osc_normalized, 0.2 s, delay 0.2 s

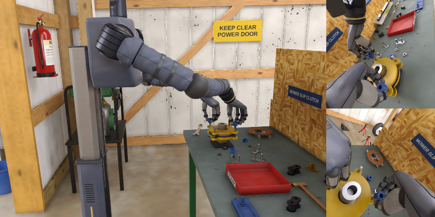R 571 158 138, 0 1 -100, 81 58 1, 18, tips 15 31 124, 21 62 125, 4 65 125, -13 59 122, -27 60 109. L 460 248 128, 0 0 -100, -77 64 0, 17, tips 15 -30 124, 21 -62 125, 4 -63 126, -13 -57 122, -27 -59 109. Base. Camera 278 -1216 553, -4 97 -24, 100 4 -3

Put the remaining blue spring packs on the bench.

[-0.225, -0.102, 0.006, 0.000, 0.000, 0.000, 0.95, 0.000, 0.000, 0.000, 0.000, 0.000, 0.000, -0.001, -0.008, -0.007, 0.000, 0.000, 0.000, 0.000, 0.000, 0.000, -0.085, 0.088, 0.043, 0.000, 0.000, 0.000, 0.96, 0.000, 0.000, 0.000, 0.000, 0.000, 0.000, 0.000, 0.000, 0.000, 0.000, 0.000, 0.000, 0.000, 0.000, 0.000, 0.000, 0.000, 0.000]
